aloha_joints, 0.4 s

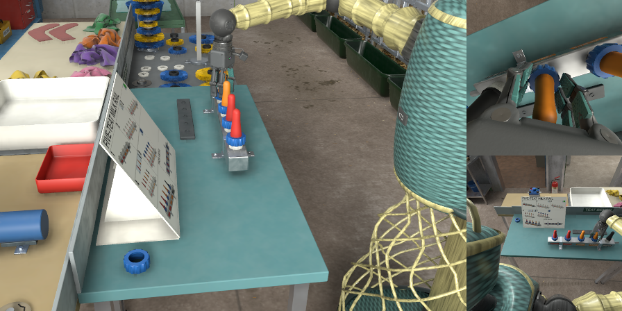R joints 106 74 71 110 -87 -85 -117, 655 -467 109, 0 0 -100, 47 88 0, 54. Torso joints 618. Base. Camera 639 1053 717, -1 -87 -50, -100 1 2
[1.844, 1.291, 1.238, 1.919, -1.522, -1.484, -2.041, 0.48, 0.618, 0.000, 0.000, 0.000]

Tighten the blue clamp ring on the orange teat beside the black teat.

[1.847, 1.291, 1.235, 1.917, -1.519, -1.480, -1.239, 0.43, 0.617, 0.000, 0.000, 0.000]
